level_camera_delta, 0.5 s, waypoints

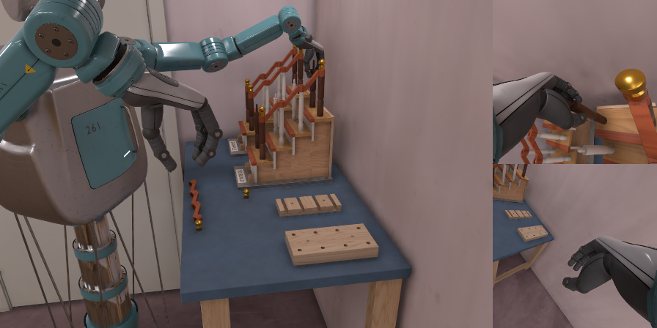R -94 236 537, 5 100 5, 91 -7 41, 25, tips 15 27 124, 24 67 126, 7 67 126. L 225 351 1513, 2 100 3, -75 3 -66, 23, tips 15 -27 124, 24 -65 125, 7 -66 126. Base. Camera 1597, -2 42 91, 100 4 0

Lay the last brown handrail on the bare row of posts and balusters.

R500500500500500500501t500500500i500500500m500500500 L497403488500509497509t500504500i499494500m500495500 B500500500
